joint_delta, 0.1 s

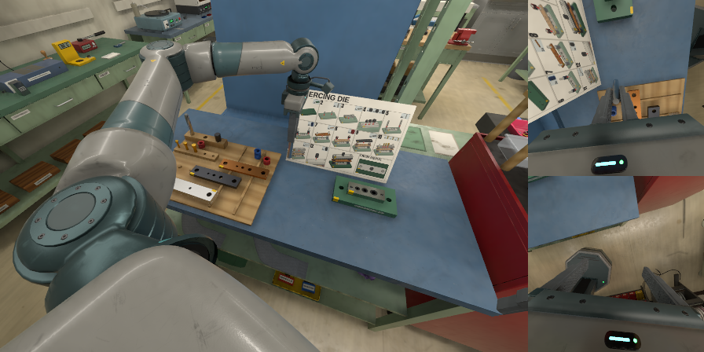R joints 67 53 -49 133 -85 115 -104, 439 -282 232, 0 0 -100, 0 -100 0, 128. L joints 93 55 -92 98 -88 91 -25, 613 371 193, 0 0 -100, -93 -38 0, 18. Torso joints 738. Base. Head 42 48. Camera 114 53 640, 49 44 -75, 67 -74 0

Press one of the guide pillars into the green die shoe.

R502500501500504501501500 L498417501484503495567482 T499
